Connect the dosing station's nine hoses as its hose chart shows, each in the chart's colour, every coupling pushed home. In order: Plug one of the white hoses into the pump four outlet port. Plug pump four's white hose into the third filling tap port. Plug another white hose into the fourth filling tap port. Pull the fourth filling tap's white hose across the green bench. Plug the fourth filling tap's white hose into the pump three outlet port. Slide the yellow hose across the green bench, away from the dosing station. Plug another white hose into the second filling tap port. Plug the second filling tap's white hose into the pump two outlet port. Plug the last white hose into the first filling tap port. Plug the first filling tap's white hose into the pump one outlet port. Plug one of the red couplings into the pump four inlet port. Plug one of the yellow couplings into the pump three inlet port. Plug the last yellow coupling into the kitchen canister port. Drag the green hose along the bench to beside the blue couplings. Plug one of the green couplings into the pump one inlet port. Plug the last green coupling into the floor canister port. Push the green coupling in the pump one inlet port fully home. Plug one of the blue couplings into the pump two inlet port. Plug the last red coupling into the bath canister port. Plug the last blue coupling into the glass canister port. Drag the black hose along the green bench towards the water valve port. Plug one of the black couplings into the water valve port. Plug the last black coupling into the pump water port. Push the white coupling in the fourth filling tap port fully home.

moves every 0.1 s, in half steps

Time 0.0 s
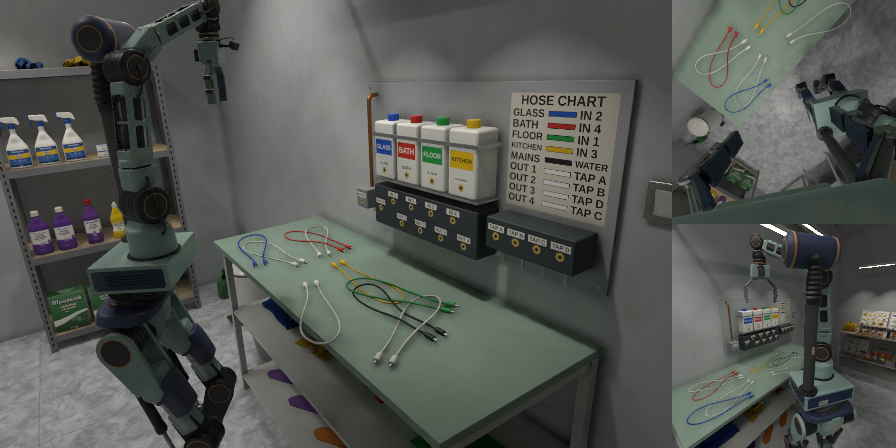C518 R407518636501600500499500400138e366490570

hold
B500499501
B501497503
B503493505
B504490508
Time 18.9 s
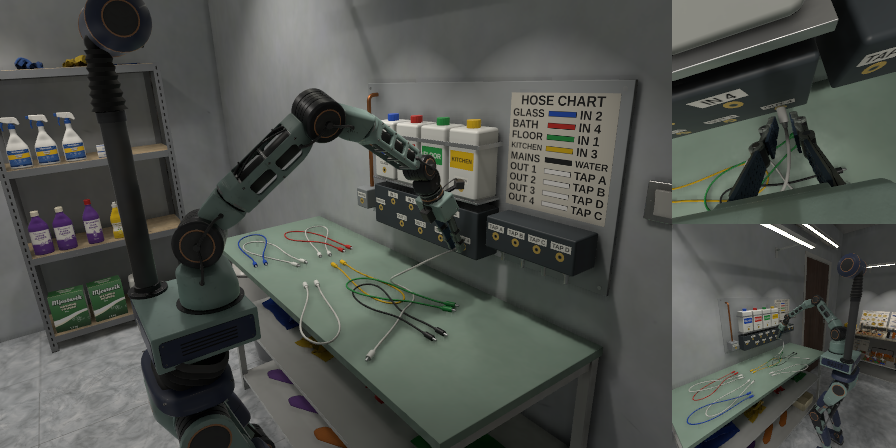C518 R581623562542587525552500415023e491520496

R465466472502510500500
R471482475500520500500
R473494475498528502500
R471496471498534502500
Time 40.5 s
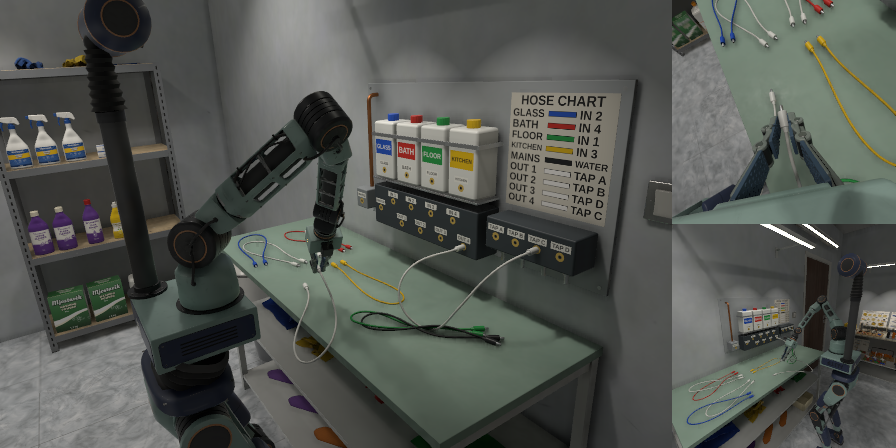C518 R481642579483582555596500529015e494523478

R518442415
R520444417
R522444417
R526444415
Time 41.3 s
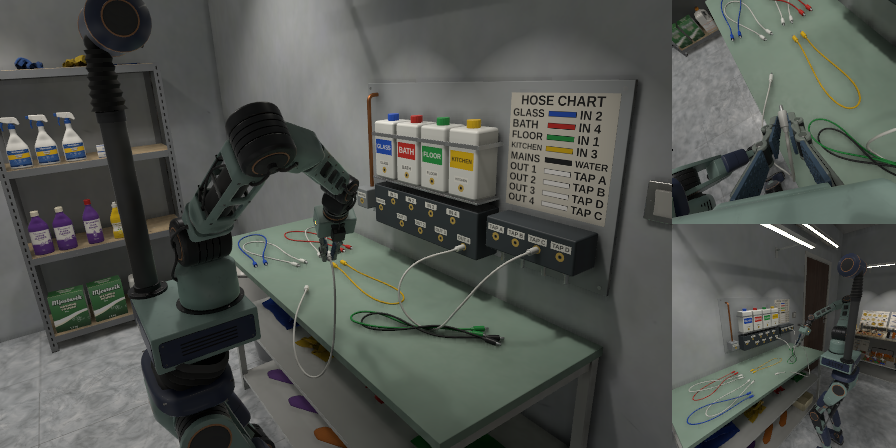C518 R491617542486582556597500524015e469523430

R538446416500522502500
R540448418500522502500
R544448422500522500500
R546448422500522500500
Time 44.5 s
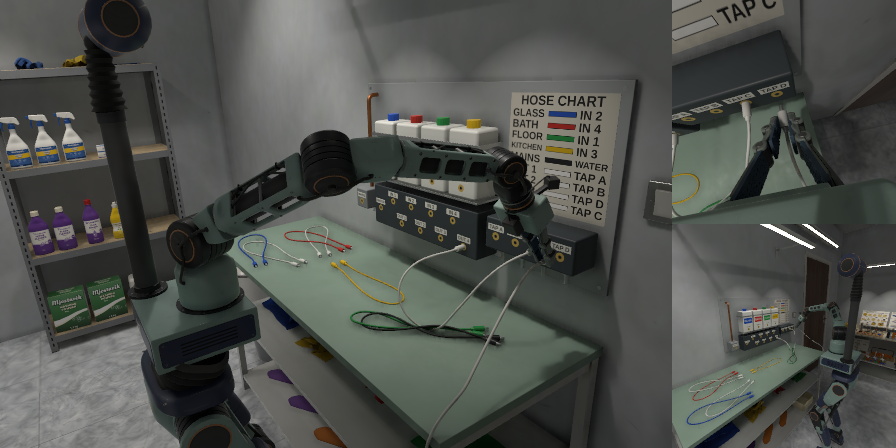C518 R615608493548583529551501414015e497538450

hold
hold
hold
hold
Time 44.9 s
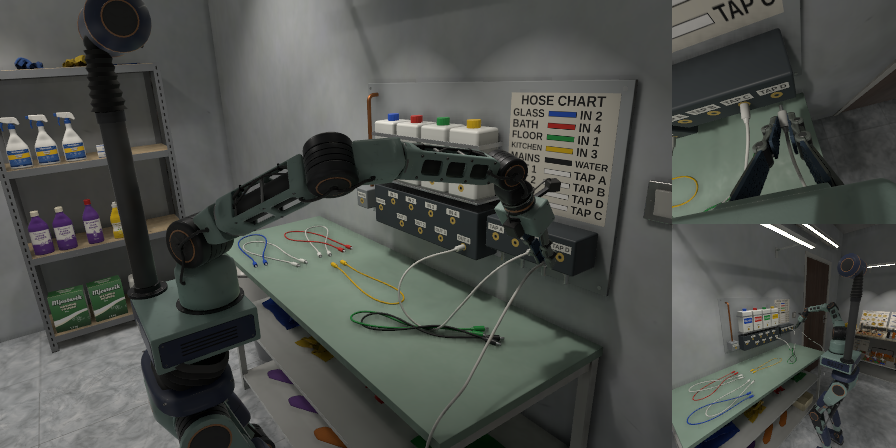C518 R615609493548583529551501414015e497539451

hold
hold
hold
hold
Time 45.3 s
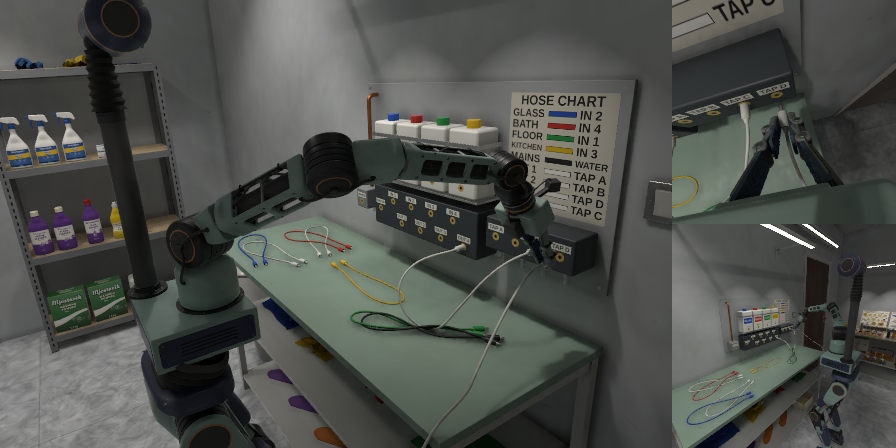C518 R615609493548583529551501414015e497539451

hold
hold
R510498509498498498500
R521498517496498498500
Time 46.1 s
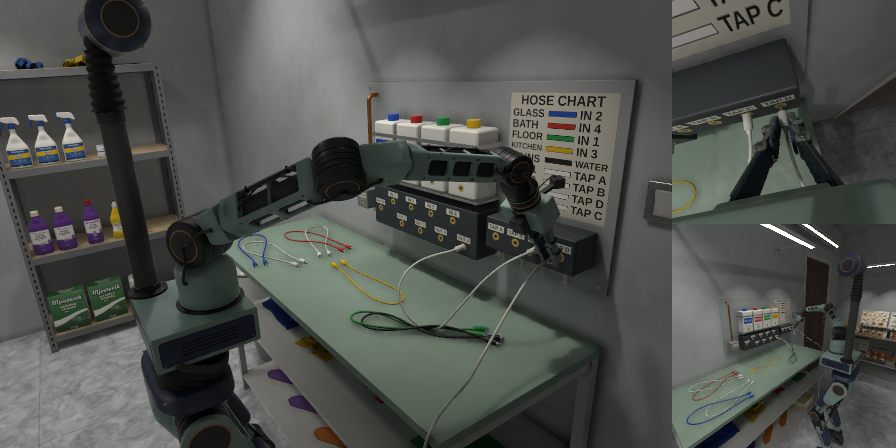C518 R620609497548583528552499415015e501542456

R510500505
hold
hold
hold
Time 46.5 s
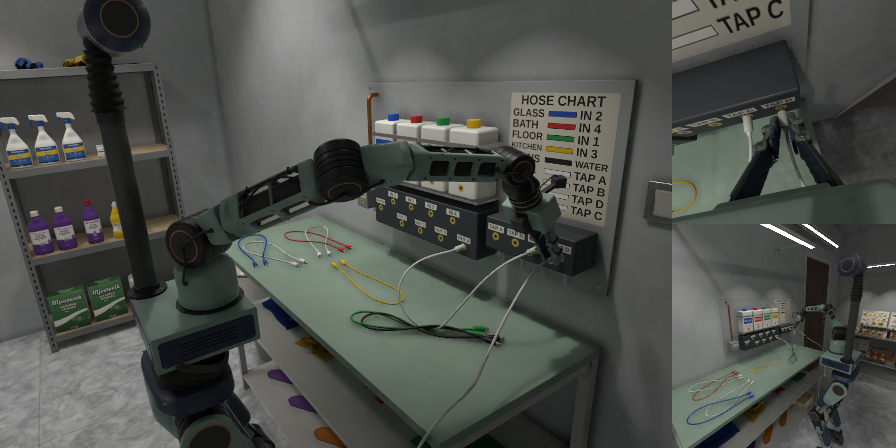C518 R620608497548583528552499415015e502543457

hold
hold
hold
hold
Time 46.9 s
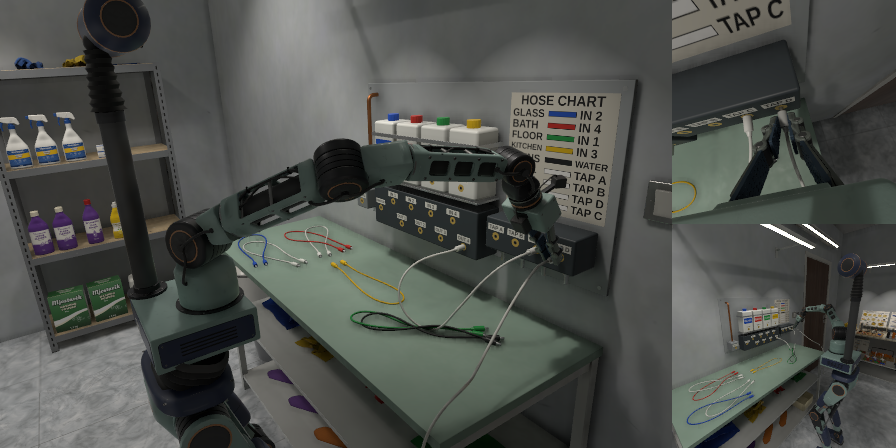C518 R620608497548583528552499415015e502543457

hold
hold
R514500509
R523500513502500496500
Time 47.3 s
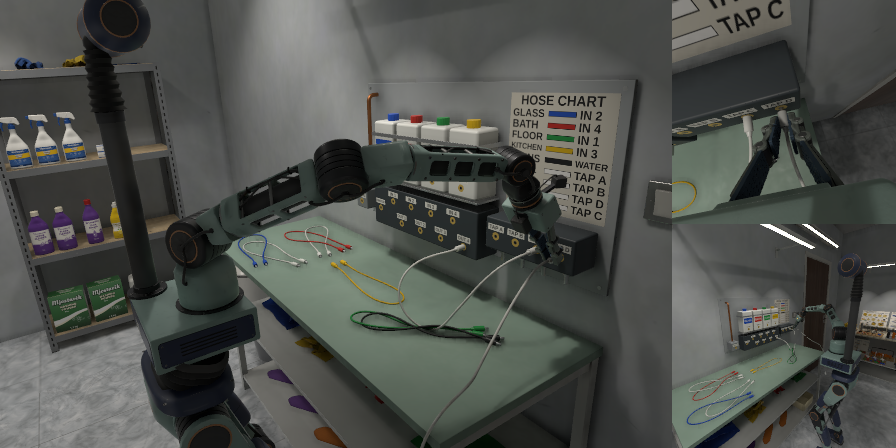C518 R621609497548583528552499415015e503544458

R523500513
R523500513
R523500515504502492500
R519500511505502490500e497504484
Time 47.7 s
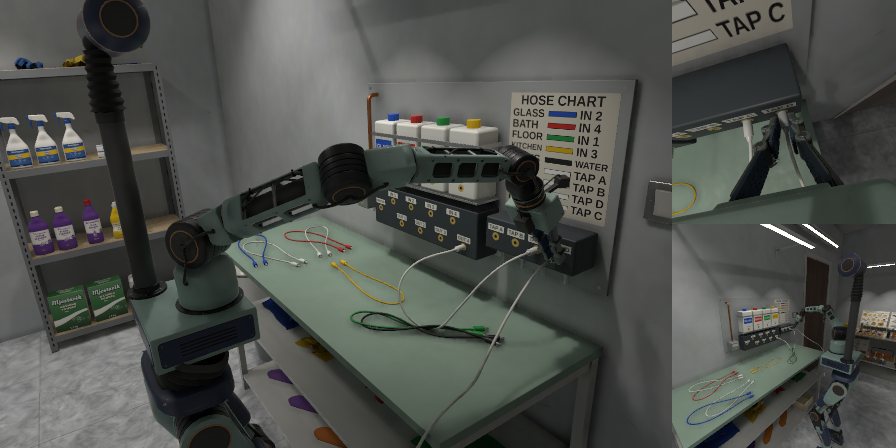C518 R622609498548583528552499415015e504545459

R519498511507500488500
hold
R519498511504500494500
R517496511500502498500
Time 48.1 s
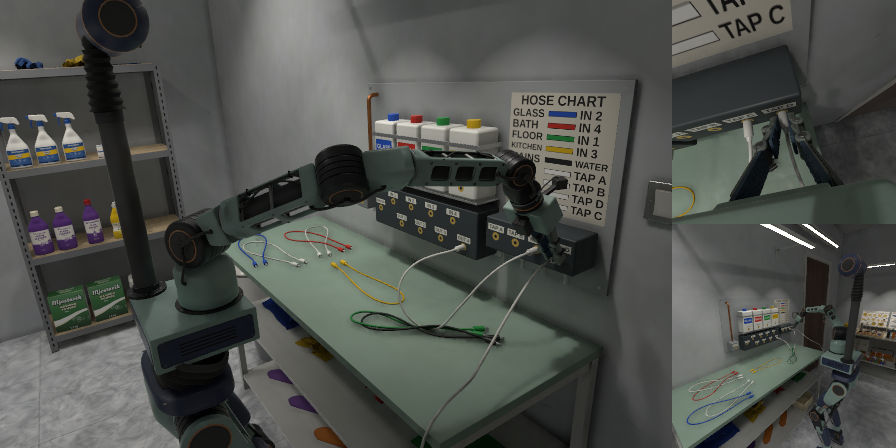C518 R622609498550581530552499415015e503545456

R506496504498502500500
R496496498498500500500
R494496496
hold
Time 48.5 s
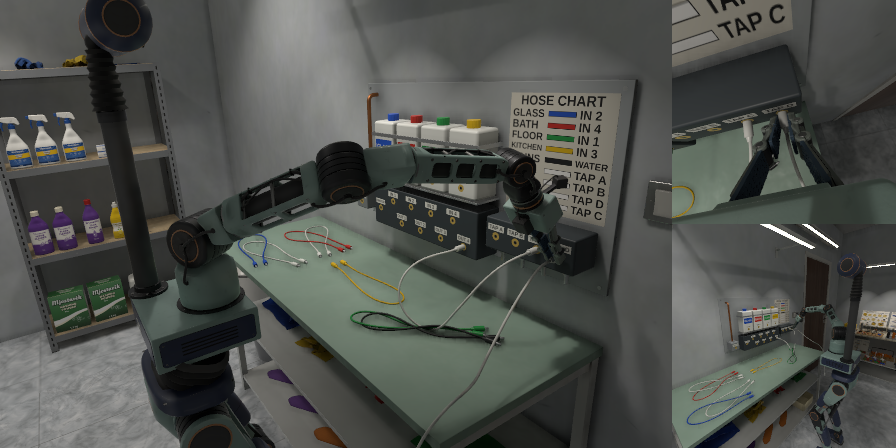C518 R622609498549582528552498415015e502544457

hold
hold
hold
R494496496
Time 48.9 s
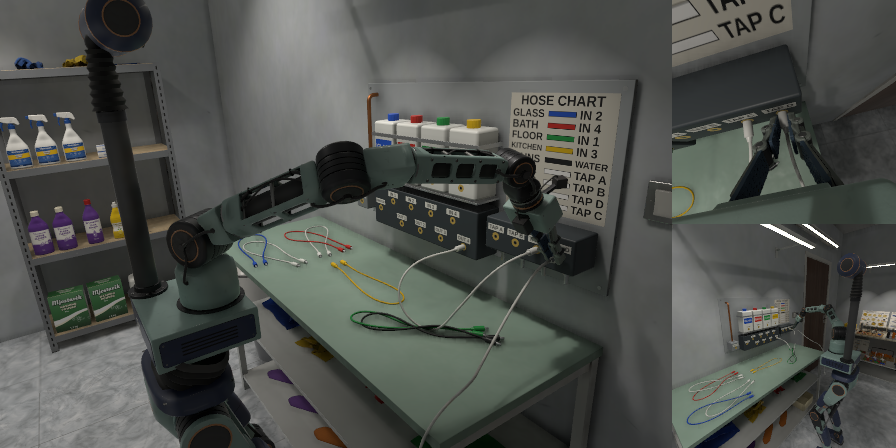C518 R622609498550582528552498415015e502544457

hold
hold
hold
hold
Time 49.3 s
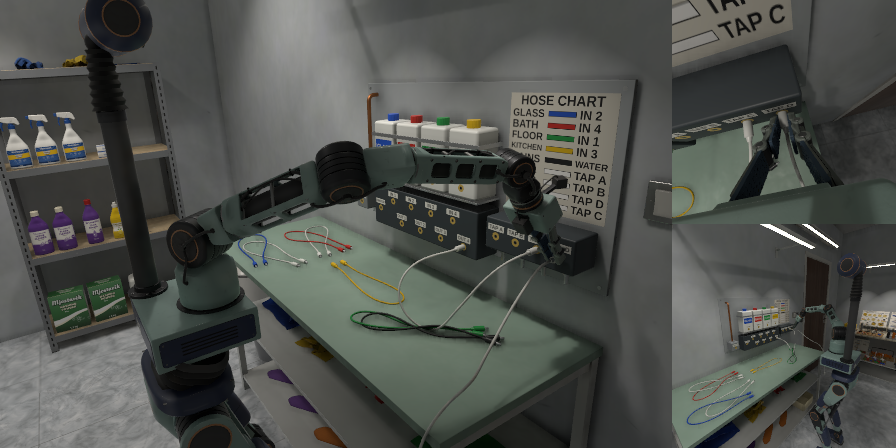C518 R622609498550582529552498415015e502544456

hold
hold
hold
hold
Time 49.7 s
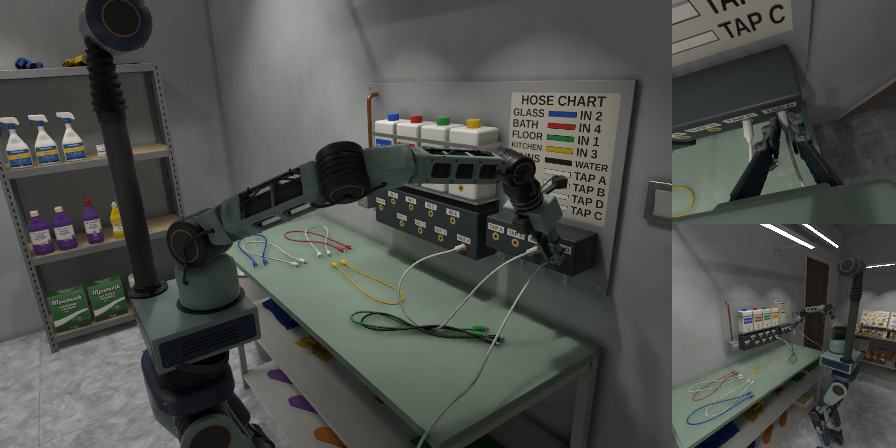C518 R622609498550582529552498415015e502544456

hold
hold
hold
hold
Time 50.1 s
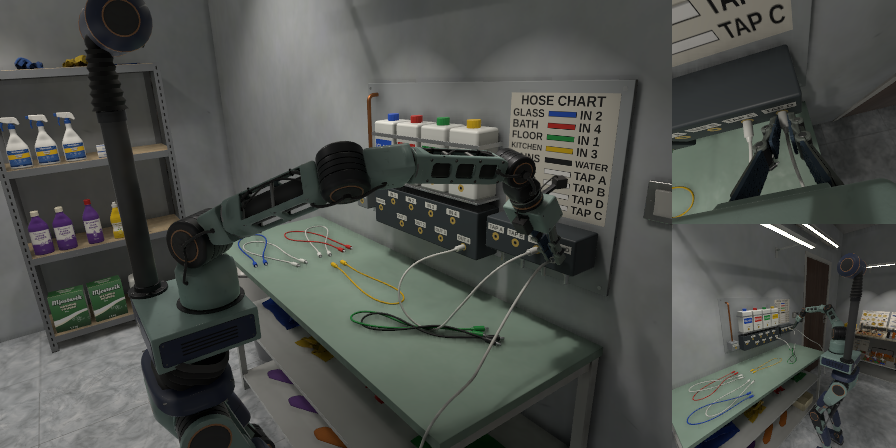C518 R622609498550582529552498415015e502544456

hold
hold
hold
hold
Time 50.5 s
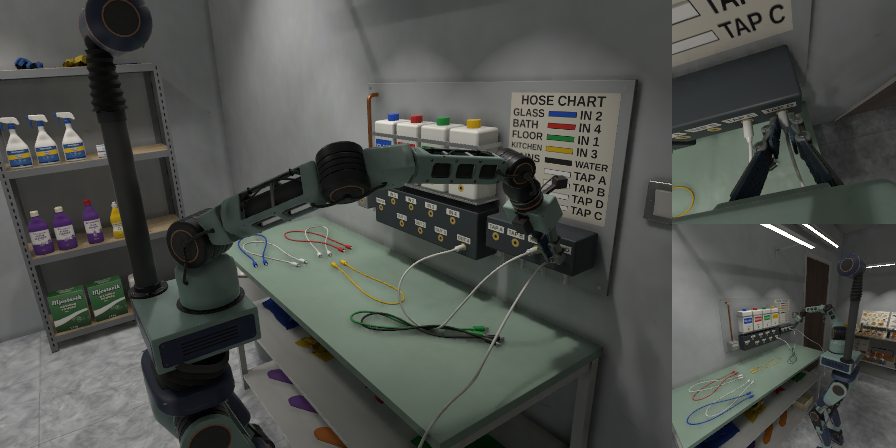C518 R622609498550582529552498415015e502544456

hold
hold
hold
hold
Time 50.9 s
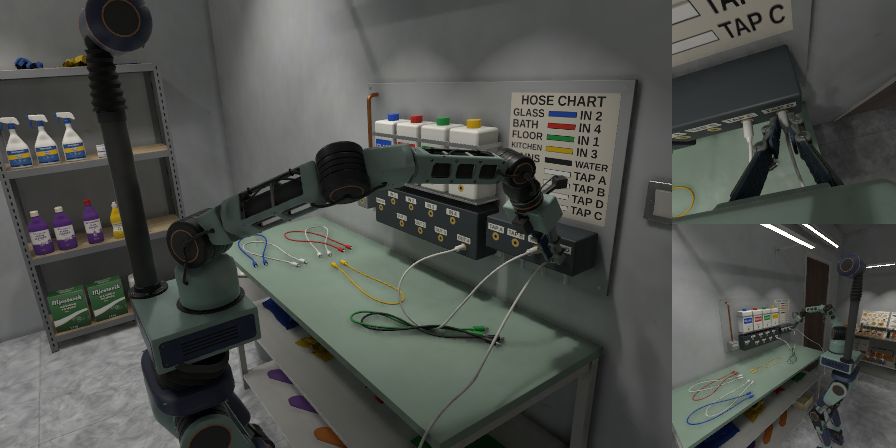C518 R622609498550582529552498415015e502544456

hold
hold
hold
R494496496500500502510
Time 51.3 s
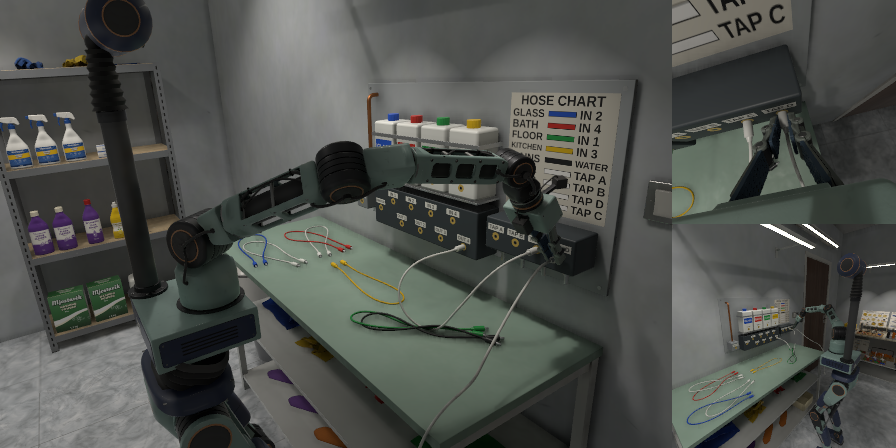C518 R622609498550582529552498415015e502544456

R494496496500500502508
hold
hold
R498498498500500500519
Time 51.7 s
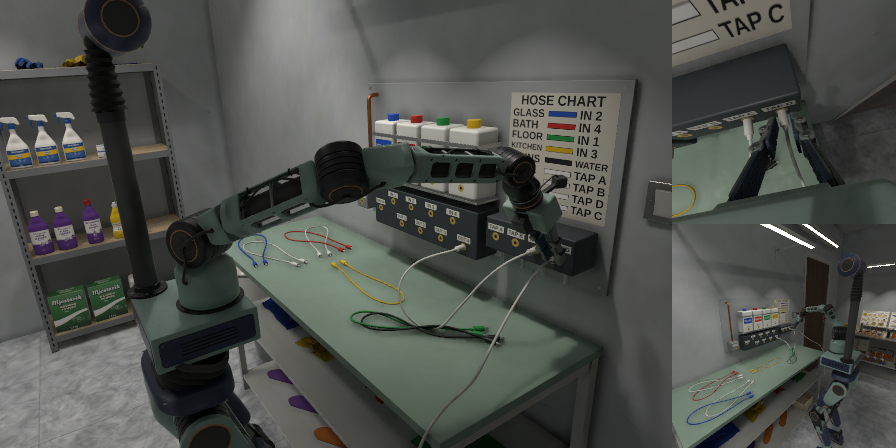C518 R621608498549582529552499415023e502544456

R483482489
R465464478500500502500
R442466461500500504500
R429482449498500506500
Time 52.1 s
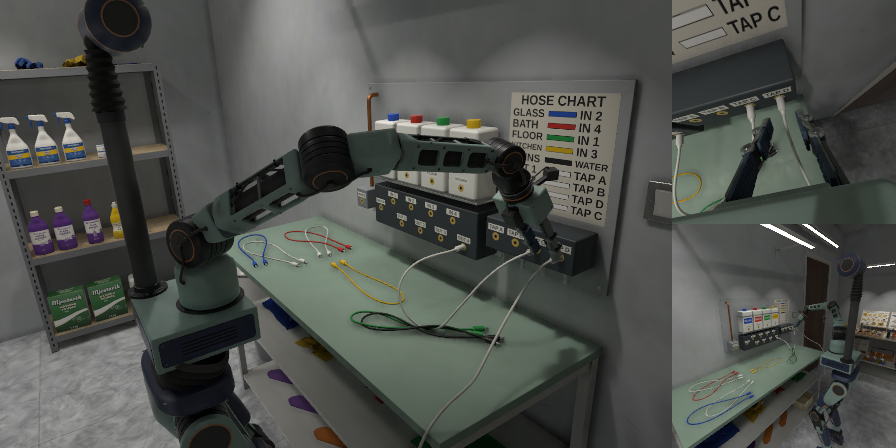C518 R612603492548583528551499414042e496536451

R423504442496500508500
R421520442496498508500e445468451
R421530444494498508500e448476453
R421536442495500510500
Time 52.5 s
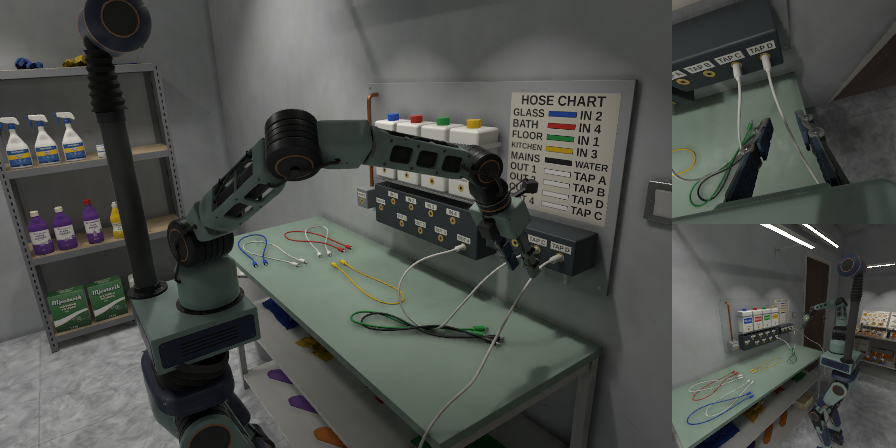C518 R595607479544586525552499414042e483527440

R423538446497500510500
R423542446497500510500
R425542446495500510500
R425542446495498510500
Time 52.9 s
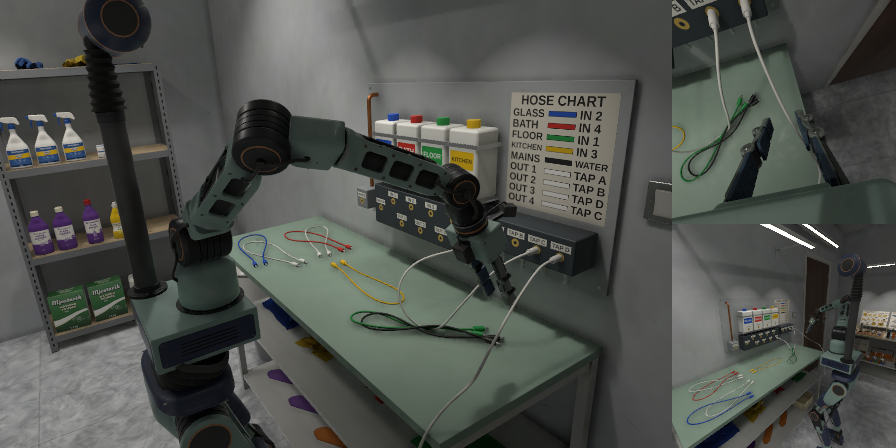C518 R578616467538590522551499414042e472523434

R425546446495498510500e458494470
R425546446494500508500e461496472
R425548448494500508500
R427548450497500510500
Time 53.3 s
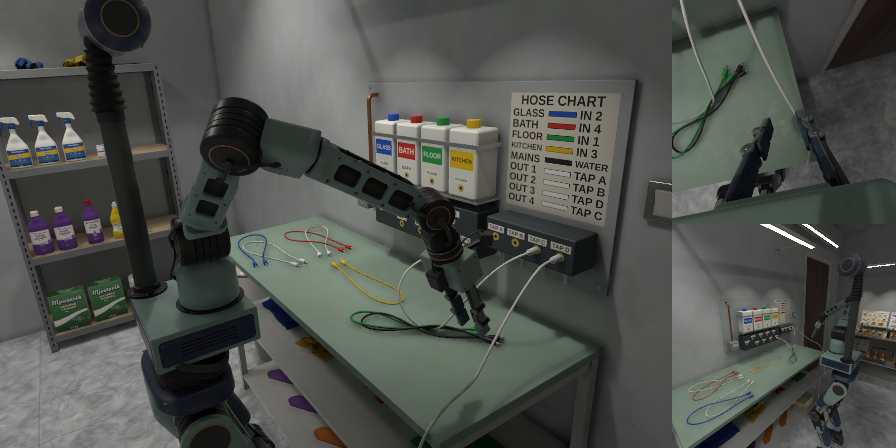C518 R561626455533593519552499414042e463521428

R434550453497500510500
R440548459496500508500
R450546464496500506500
R461544472496500506500
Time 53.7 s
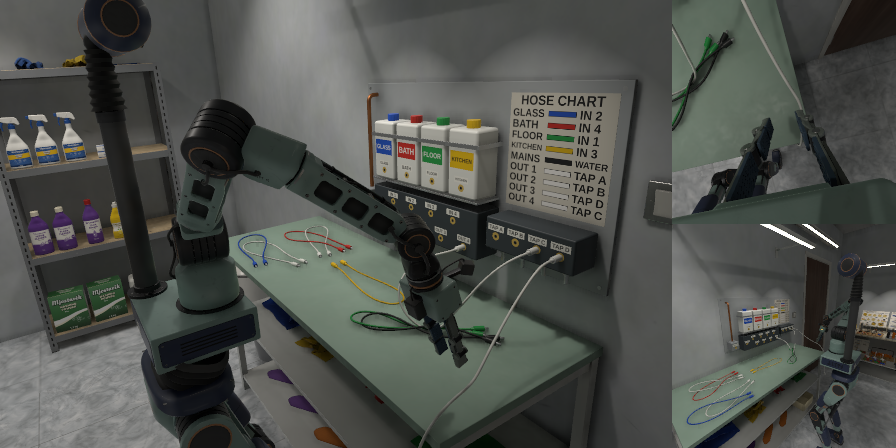C518 R549636447528595517552500414042e457521424

R473542481
R486536491
R494520496
hold
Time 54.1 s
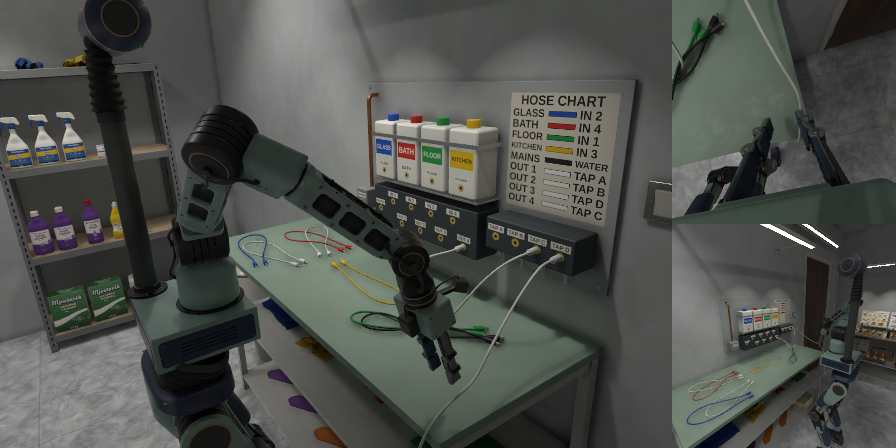C518 R546643445527595516552500414042e458523423

R500500500
hold
R500502498500502500500
R499512490498510500500
R501524480498518500500
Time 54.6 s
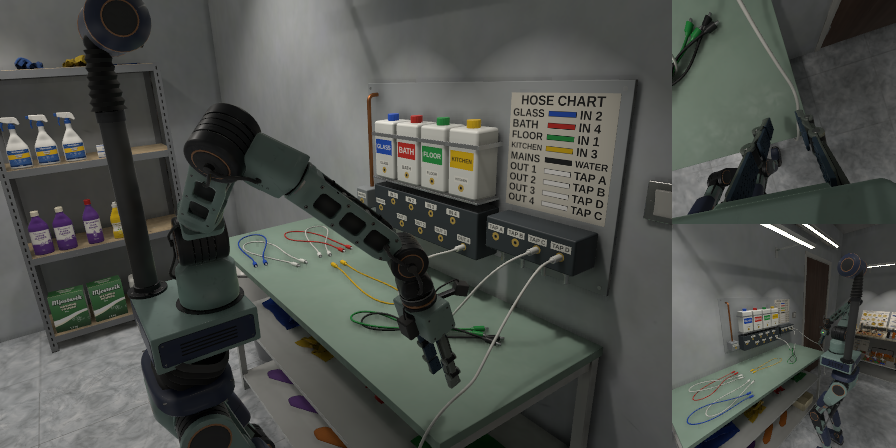C518 R546644444528595514547499412042e459523424

R503534476500522500500
R503544472500524500500e520512501
R503554476500520500500
R501556484500516500500
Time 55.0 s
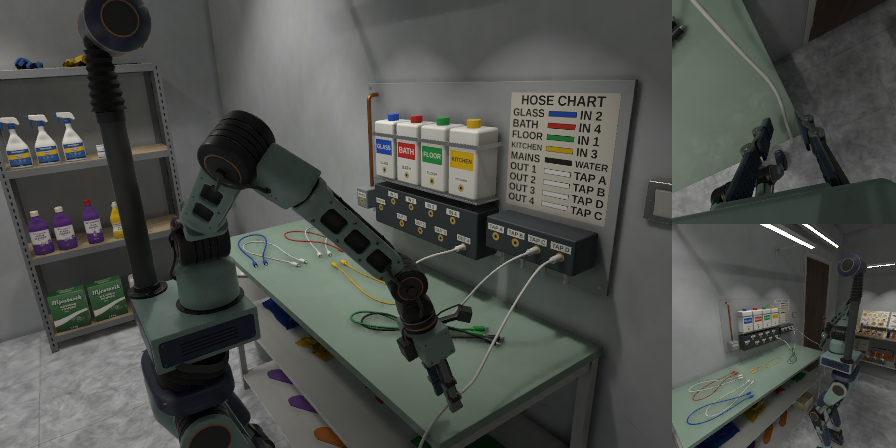C518 R546653439529595511534500406042e463525424

R500552492
R498544498
R500534498
R500526500
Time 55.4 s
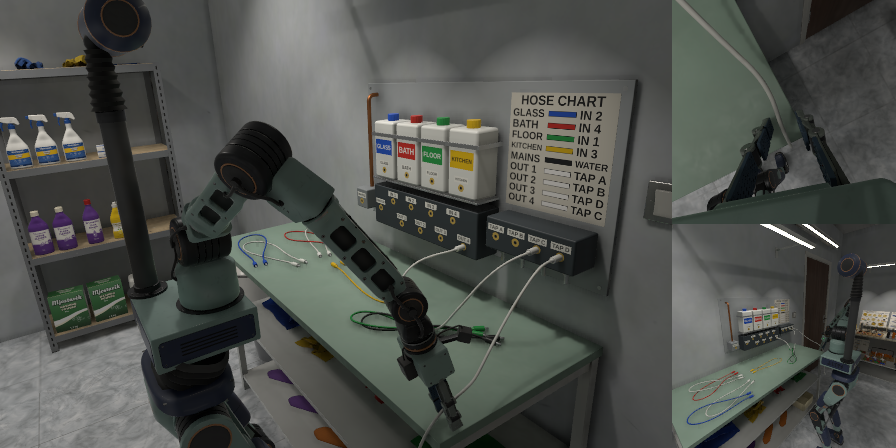C518 R546664437529595510531500405042e469530424

R500514500
hold
hold
R498500500500502500460
R498500500500500500460
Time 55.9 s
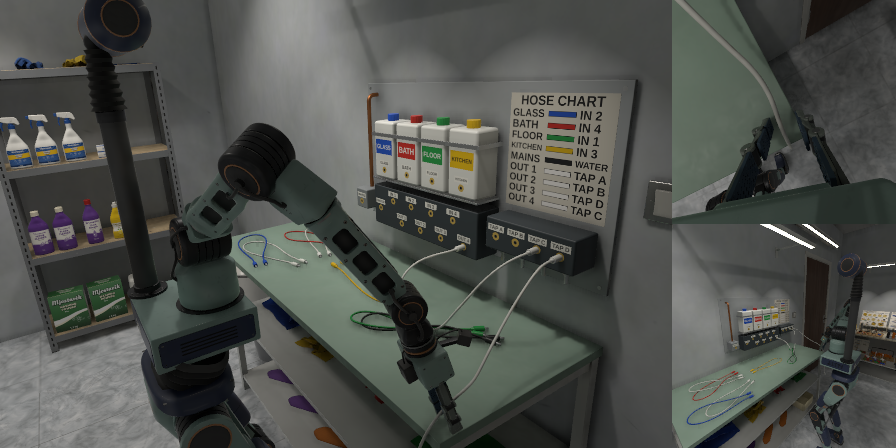C518 R546665438530595509530500405040e470530425

R500500500500500500460
hold
hold
hold
